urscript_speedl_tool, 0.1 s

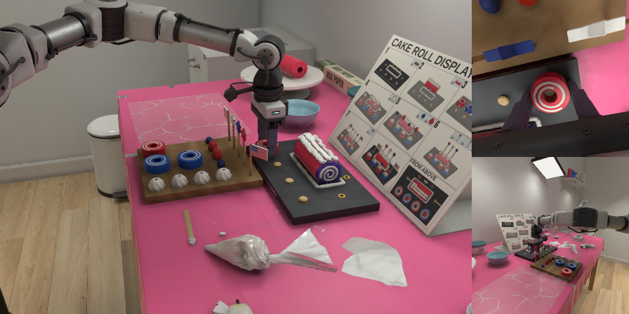R 67 483 991, 0 100 1, -26 -1 97, 54. Base. Camera 1280, -1 46 89, 100 1 0

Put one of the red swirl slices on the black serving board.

speedl(in_tool([0.000, 0.000, 0.000, 0.00, 0.00, 0.00]), a=5)
rq_move(106)
set_base([0.000, 0.000, 0.00])
